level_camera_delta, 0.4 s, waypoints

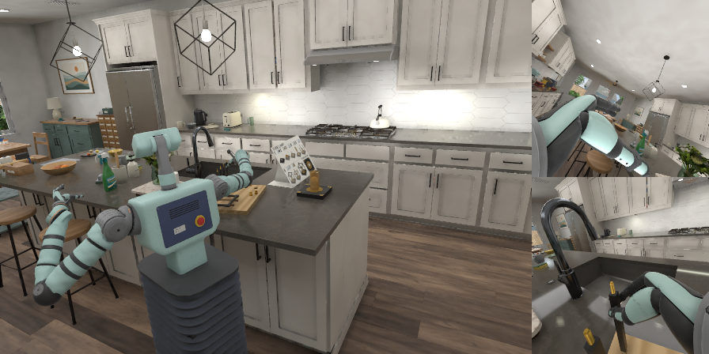R -294 625 2183, -77 61 20, 26 0 97, 0, tips 13 32 104, 14 52 105, 5 37 55. L -884 478 1415, 20 6 98, 88 42 -21, 81, tips 13 10 103, 18 -89 104, 3 -89 105. Base. Camera 786, -2 31 95, 100 6 0

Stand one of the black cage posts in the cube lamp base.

R501442499500508499501t501510497i501490497m500500498 L500500500 B500500500
